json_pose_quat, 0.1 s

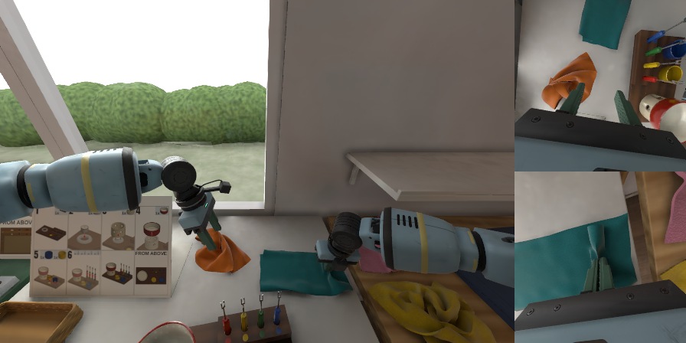R 541 -236 26, 15 -1 -99, -7 -100 0, 2. L 527 120 190, -1 -29 -96, -100 1 1, 55. Base. Head 0 29. Camera 193 0 576, 88 0 -48, 0 -100 0
{"right": {"position": [0.541, -0.236, 0.026], "rotation": [0.001, 0.996, -0.036, 0.077], "gripper": 0.002}, "left": {"position": [0.527, 0.120, 0.190], "rotation": [0.106, 0.696, -0.703, 0.099], "gripper": 0.055}, "base": [0.000, 0.000, 0.000], "head": [0.000, 0.498]}

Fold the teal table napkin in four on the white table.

{"right": {"position": [0.541, -0.236, 0.023], "gripper": 0.000}, "head": [-0.002, 0.500]}
